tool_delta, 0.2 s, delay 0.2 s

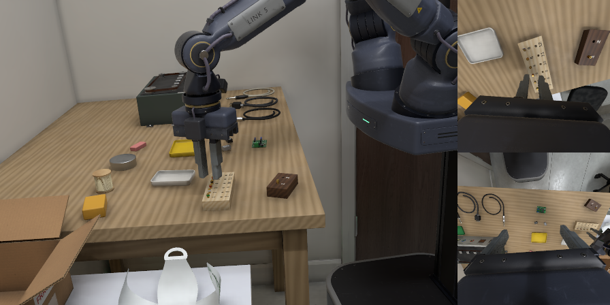R 55 100 1156, 0 100 0, 10 0 -99, 110. L -66 342 835, 0 100 0, 90 0 -44, 19. Camera 397, -3 35 94, 100 9 0

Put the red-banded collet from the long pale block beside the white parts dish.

R500500500500500500500 L500500520500500500500
